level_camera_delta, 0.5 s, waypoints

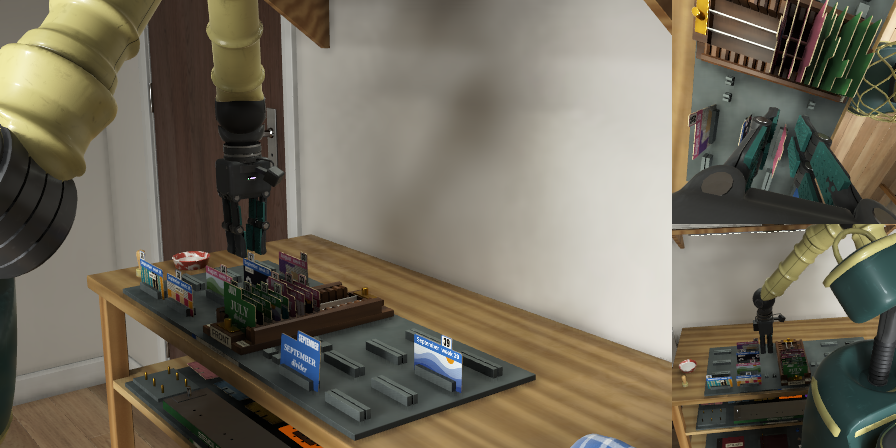R -161 408 1551, 0 100 0, -83 0 -56, 24. Camera 541, 0 24 97, 100 2 0

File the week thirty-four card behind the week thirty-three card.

R464518528499500499500
